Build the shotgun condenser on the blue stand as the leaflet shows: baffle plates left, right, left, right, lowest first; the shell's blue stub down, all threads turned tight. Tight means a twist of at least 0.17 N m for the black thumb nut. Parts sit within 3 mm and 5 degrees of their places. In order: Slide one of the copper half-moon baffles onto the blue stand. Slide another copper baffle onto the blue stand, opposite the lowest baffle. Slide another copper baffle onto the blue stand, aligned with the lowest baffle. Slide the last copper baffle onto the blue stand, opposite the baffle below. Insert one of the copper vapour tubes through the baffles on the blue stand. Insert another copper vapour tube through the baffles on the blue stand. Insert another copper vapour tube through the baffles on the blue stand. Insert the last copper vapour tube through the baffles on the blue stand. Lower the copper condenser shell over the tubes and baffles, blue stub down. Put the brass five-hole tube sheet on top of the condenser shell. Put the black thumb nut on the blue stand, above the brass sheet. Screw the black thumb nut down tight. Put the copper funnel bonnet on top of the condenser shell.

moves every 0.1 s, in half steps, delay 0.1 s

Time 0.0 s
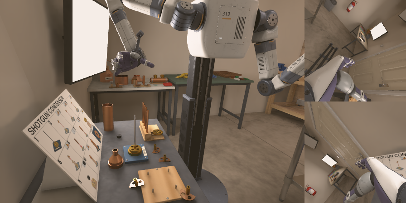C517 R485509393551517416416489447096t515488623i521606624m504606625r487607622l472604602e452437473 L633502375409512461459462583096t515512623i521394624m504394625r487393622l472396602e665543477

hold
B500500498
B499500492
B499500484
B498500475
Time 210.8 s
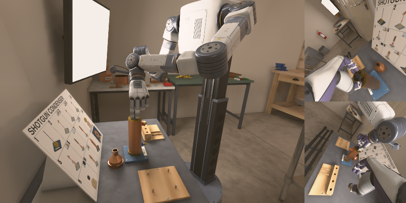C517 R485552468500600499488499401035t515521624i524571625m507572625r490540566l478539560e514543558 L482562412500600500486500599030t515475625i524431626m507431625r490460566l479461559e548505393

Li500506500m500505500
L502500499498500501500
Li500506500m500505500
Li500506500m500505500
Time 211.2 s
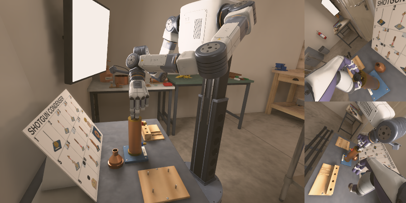C517 R485552469500600499488499401035t515521624i524571625m507572625r490540566l478539560e514543558 L482562412500600500486500599025t515475625i524436626m507435625r490460566l479461559e548505392

Li500506500m500505500
Li500507500m500505500
Li500502499m500506500
Lt500493499i499505498m500503499
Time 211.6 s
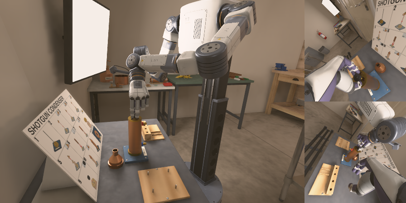C517 R485552468500600499488499401035t515521624i524571625m507572625r490540566l478539560e514543558 L482562411500600500486500599020t515476625i524442626m507441626r490460566l479461559e548505392

L500502503t501481495i498509496m499506496r500500498l500500498
Lt502471491i497514495m499511494r500500497l501500497
L501500502500508500500t501477493i498511496m499509495r500500497
L500500500500548500500i498512495m499510495r500500497l501499497
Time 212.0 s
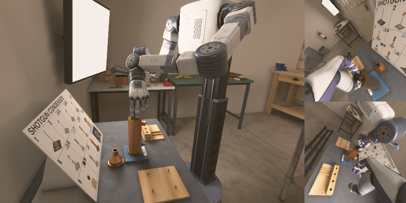C517 R485552469500600499488499401035t515521624i524571625m507572625r490540566l478539560e514543558 L482562412500600500488500599017t516473624i524442626m506441625r490460563l479461557e548505392

L499500498500590500500t501477493i497513495m499511495r500500497e543462444
L500500500500612500500t501475491i497514495m500512494r500500497l500500498
L500500500500618500500t502472489i496514494m500513493r500500497l500500498e566446431
L500500500500618500500t502471489i496515493l500500498
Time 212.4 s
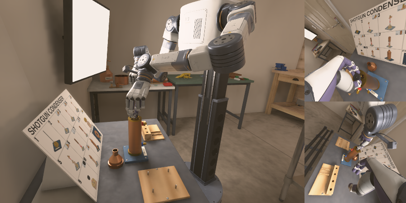C517 R485552469500600499488499401035t515521624i524571625m507572625r490540566l478539560e514543558 L482562412500600500548500588016t516473624i525443626m506441625r490460560l479460554e555499383

L502500499502618499500i496515494r500499497l500499498e570446446
L502500499502618499500t500472490l500499498
L503500498500614500500e541436465
L503500498501594502500i498517493m500513494r499499499l500499499
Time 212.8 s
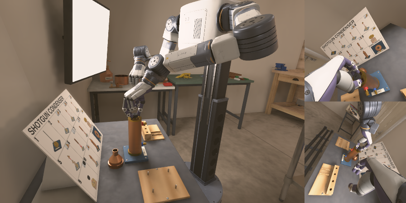C517 R485552469500600499488499401035t515521624i524571625m507572625r490540566l478539560e514543558 L481562413501600500597499523016t518472624i523442626m506441625r490459557l479459552e568488372

L503500498501574502500
L502500499502564499500e478434494
L502500499502560499500t498473490m499515493r500499499
L500500497500552500500
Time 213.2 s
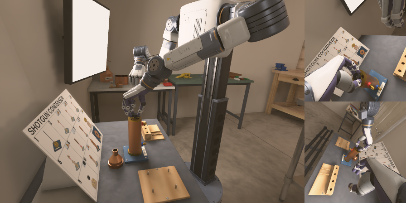C517 R485552469500600499488499401035t515521624i524571625m507572625r490540566l478539560e514543558 L482562413501600500593499464015t516471624i526443625m507440625r490458556l478458551e566472369

L501500494500542500500
L499500496500540500500e503512500
L499500496500540500500e519552499
L499500496500540500500t501473489i495514494e523564501
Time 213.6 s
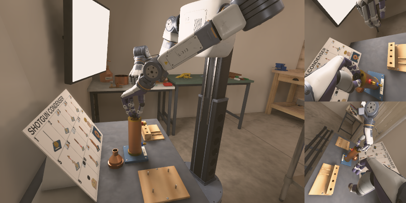C517 R485552469500600499488499401035t515521624i524571625m507572625r490540566l478539560e514543558 L482562413500600499579500438015t516472624i526444625m507440625r490458556l478458551e565472370

L499500496500548500500e513568508
L499500496500570497500e494572519
L499500496500590497500
L499500496502604499500
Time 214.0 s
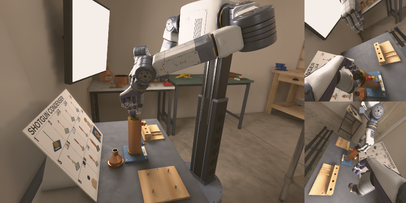C517 R485552469500600499488499401035t515521624i524571625m507572625r490540566l478539560e514543558 L482562413500600499543499410015t516472624i526443625m507440625r490458556l478458551e563485373

L499500496500614500500
L499498496500618500500e401504561
L499498496499616498500
L499498496500576497500
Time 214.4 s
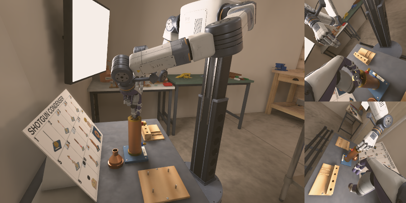C517 R485552469500600499488499401035t515521624i524571625m507572625r490540566l478539560e514543558 L482562413499600500464499407015t519471624i526442626m507441625r490458556l478458551e545488385

L502498496500532497500t498479493i496514495m499511495
L501498494499508498500t498492498i498506498m500503498
Lt498501500i500500499m500497501
Lt498503500i500498500m500496501
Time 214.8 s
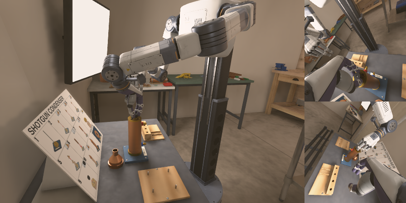C517 R485552469500600499488499401035t515521624i524571625m507572625r490540566l478539560e514543558 L482562413500600500451500413017t520472624i526440626m507440625r490458556l478458551e542488388

Lt498505500i500497500m500495500
Lt498506500i500490499m500491499r500502503l500501501
Lt497502500i499490498m500491499r500502506l501502505
Lt497499501i498495500m500494500r500502506l500501504
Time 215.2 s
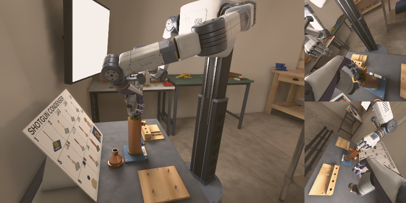C517 R485552468500600499488499401035t515521624i524571625m507572625r490540566l478539560e514543558 L482562412500600500451500413032t517478624i525431625m507431625r490459559l478460553e542488388

L501500502500494500500m500500501r500500503l500501503
L500500503500458500500i499502500r500500502l500500502e533498473
L500500500500418500500r500500502
L500500497500392500500i500501500r500500502l500500502
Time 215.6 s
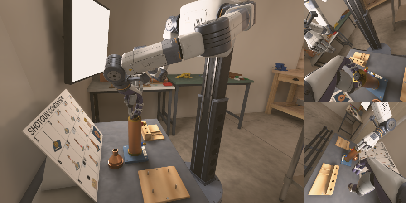C517 R484552469500600499488499401035t515521624i524571625m507572625r490540566l478539560e514543558 L482562413500600499476499403030t515476625i524431625m507431626r490460563l478460556e548488383

L502500499501386502500r500500502e598494440
L500498500501388502500r500500502l500500502
L498498501501396502500e568472460
L497498502501424502500l501500501
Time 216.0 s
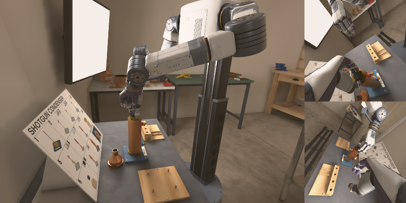C517 R485552468500600499488499401035t515521624i524571625m507572625r490540566l478539560e514543558 L482562412501600499552499415030t515476625i524431626m507431626r490460566l478460559e565485373

L500498503501464502500
L500500500l501501501
hold
hold
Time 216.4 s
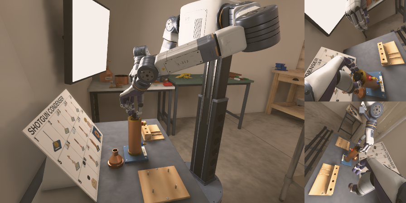C517 R485552469500600499488499401035t515521624i524571625m507572625r490540566l478539560e514543558 L482562412500600500565500424030t515476625i524431626m507431626r490460566l479461560e567483371

hold
Lt500494500i500506500m500506500
hold
Lt500494500i500506500m500506500
Lt500499500i500506500m500506500
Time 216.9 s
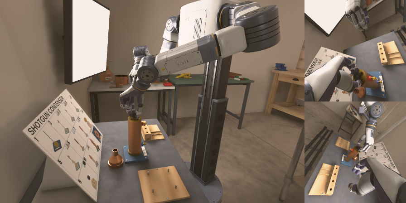C517 R485552469500600499488499401035t515521624i524571625m507572625r490540566l478539560e514543558 L482562412500600500565500424021t515472625i524436626m507436626r490460566l479461560e567483371

L500500500501498502500i500501499m500506499
Lt500491497i499504498m499504498l500500499
L502502499500500500500t502478493i498509497m499507496r500500498l500500498
Lt503470489i498513496m499512494r500500497l501500497
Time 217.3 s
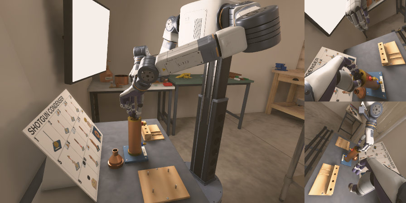C517 R485552469500600499488499401035t515521624i524571625m507572625r490540566l478539560e514543558 L482562413500600500565500424018t515471625i524438625m506439626r490460566l479461559e568483371

L500500500500506500500i498514495r500500497e496496501
L500500500500536500500m499513494r500500497l501500497e480508510
L501500502499570498500t503472489i497514495r500500497
L502500503500590500500i497515495r500500497l500500498
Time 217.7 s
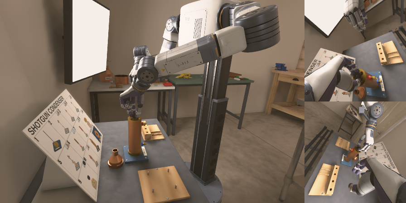C517 R485552469500600499488499401035t515521624i524571625m507572625r490540566l478539560e514543558 L482562412500600500552500414015t517469624i524438625m506439625r490460562l479461556e564485373

L504500502500588500500t500470487i497517494m500513493r500500497l500500498e438512534
L504500502502558499500t497470487m501511494l500500498
Lt494470487i498518493r500499498l500499498
L507498502t492471488r500499498
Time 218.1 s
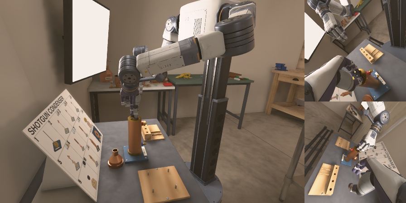C517 R484552468500600499488499401035t515521624i524571625m507572625r490540566l478539560e514543558 L482562412500600501505501400014t523468624i523437626m505442624r491460559l479461553e555487378

Lt491470487m500510495l500499499
hold
L508498501498514501500t490470487r499499499l500499499
L507498500498536501500
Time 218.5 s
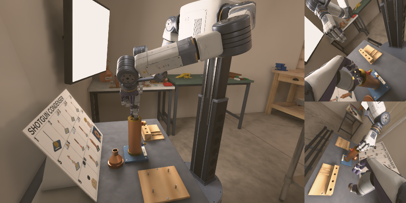C517 R484552468500600499488499401035t515521624i524571625m507572625r490540566l478539560e514543558 L482562412500600501504501400014t522468624i524438625m505441624r491459557l479460552e554487378

L506500501499540498500
L506500501499524498500t491471487r500498499l500499499
hold
Lt490470487
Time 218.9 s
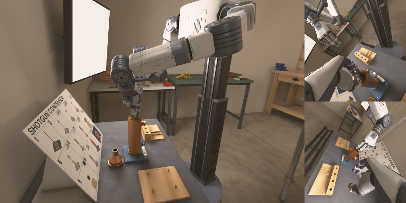C517 R484552469500600499488499401035t515521624i524571625m507572625r490540566l478539560e514543558 L482562412500600500485500401014t521468624i524438625m505441625r490458556l478458551e550487381

hold
Lt496478492i498513496m500509496
Lt497492498i499504499m500503499
Lt500501500i500499500m500499500
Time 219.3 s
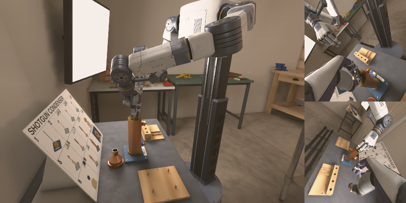C517 R484552468500600499488499401035t515521624i524571625m507572625r490540566l478539560e514543558 L482562412500600500484500401015t521469624i525438626m504440625r490457556l478458550e550487381

Lt500503500i500497500m501497500
Lt499504500i500495500m500495500
Lt496506500i500494500m501493500r500502504l500502504
Lt495504500i499496500m501492500r500501504l500501503
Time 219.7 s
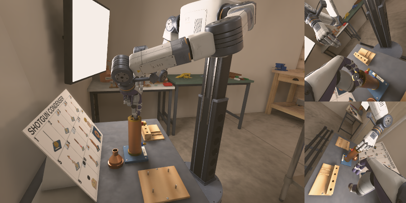C517 R485552469500600499488499401035t515521624i524571625m507572625r490540566l478539560e514543558 L483562413500600500484500401025t520474625i525432626m505435625r490458557l478459551e550487381

Lt496502500i499499500m501496500r500502507l501502505
L497500500500492500500l501501502
L497500500500456500500r500500503l500500502e533494478
L498500501500416500500t499499500r500500502l500500502
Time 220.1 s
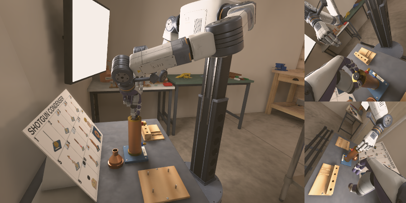C517 R484552469500600499488499401035t515521624i524571625m507572625r490540566l478539560e514543558 L482562413500600500495500400030t516476625i524431626m506431625r490460563l478460556e553487379

L500500497500396500500r500500502
L502498499501396502500r500500502l500500502e574476458
L500498500501412502500e551458468
L498498501501430502500r500500501l501500502
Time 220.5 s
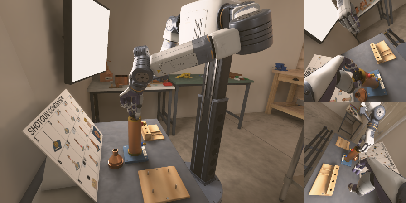C517 R485552468500600499488499401035t515521624i524571625m507572625r490540566l478539560e514543558 L482562412500600499561499421029t515475625i524431626m506431625r490459565l478460558e566482371

L497500502500442500500l501500501
L498500501500446500500e501460492
L500498500501464502500l500501501
hold
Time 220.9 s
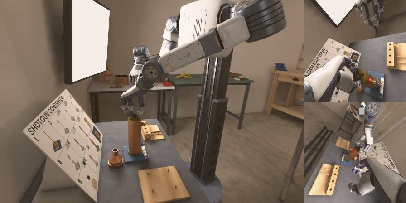C517 R485552469500600499488499401035t515521624i524571625m507572625r490540566l478539560e514543558 L482562412500600500585500447029t515475625i524431626m506431625r490460566l479461559e567475369

hold
hold
hold
Lt500494500i500506500m500504500
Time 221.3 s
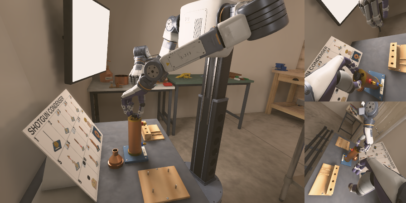C517 R485552469500600499488499401035t515521624i524571625m507572625r490540566l478539560e514543558 L482562412500600500585500448029t515475625i524431626m506431625r490460566l479461560e568475369

hold
L500500500500498500500t500495500i500506500m500504500
Lt500500499i500506499m500504500
Li500501499m500504500
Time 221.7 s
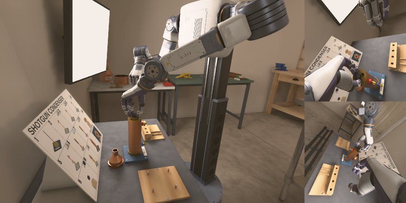C517 R485552468500600499488499401035t515521624i524571625m507572625r490540566l478539560e514543558 L482562412500600500586500448021t515472625i524437626m506436625r490460566l479461560e568475369

Lm500504500
Lm500504500
Lt500500501m500502500
Lt501491498i499504499m500503498r500500499l500499499
Lt501484496i499507498m500506497r500500497l501500497
L500500500500504500500t502481494i498509497m500508496l501500497
